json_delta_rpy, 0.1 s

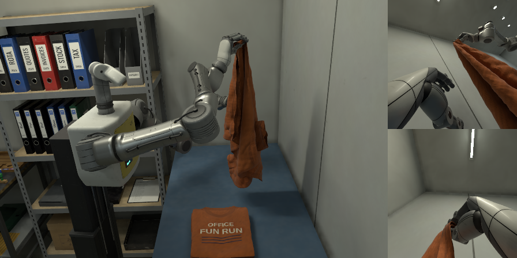R 593 269 875, 72 68 14, -9 -11 99, 0, tips 17 41 135, 25 54 136, 6 53 136, -11 52 132. L 588 501 491, 63 -70 -34, -23 25 -94, 75, tips 11 -5 134, 25 -97 136, 6 -97 135, -11 -97 131. Base. Camera 606 -1126 1077, -16 90 -40, 99 14 -7

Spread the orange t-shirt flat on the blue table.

{"right": {"position": {"x": 1.3, "y": -3.1, "z": 2.7}, "rotation": {"roll": -0.3, "pitch": 0.1, "yaw": -2.2}}, "left": {"grip": 0.73}}
